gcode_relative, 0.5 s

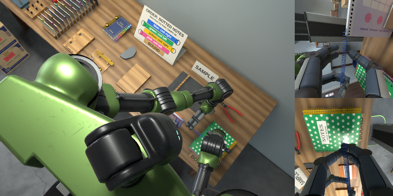R 380 -141 143, 0 0 -100, -100 2 0, 0, tips 0 -2 142, 12 1 145, -12 1 145. L 384 -17 164, -94 5 -34, 34 0 -94, 25, tips 0 22 145, 12 -20 146, -12 -20 146. Base. Camera 33 -53 1336, 26 23 -94, 65 -76 -1

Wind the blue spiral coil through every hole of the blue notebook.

T1 M100 (thumb) 0.0 2.8 -1.3
T1 M100 (index) 0.0 -2.3 -1.4
T1 M100 (middle) 0.0 -2.3 -1.4
T2 G91 G1 X-0.9 Y-0.7 Z1.7 A-0.8 B-23.7 C0.2 S25.4
